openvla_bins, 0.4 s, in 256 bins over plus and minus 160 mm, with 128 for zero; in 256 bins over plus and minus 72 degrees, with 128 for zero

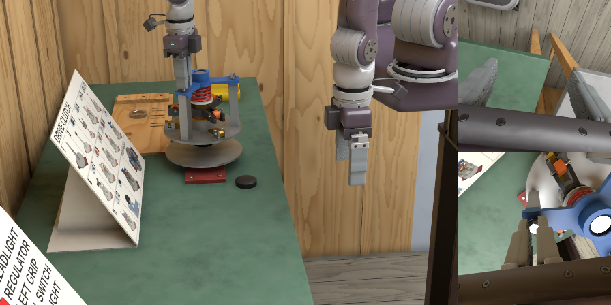R -108 -169 1823, 4 91 42, 36 -40 84, 12. L 217 24 1374, 3 91 42, 9 42 -91, 94. Base. Camera 856, -3 -91 -42

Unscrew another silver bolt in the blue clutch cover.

129 128 128 128 128 129 73 128 128 128 128 128 128 255 128 128 128
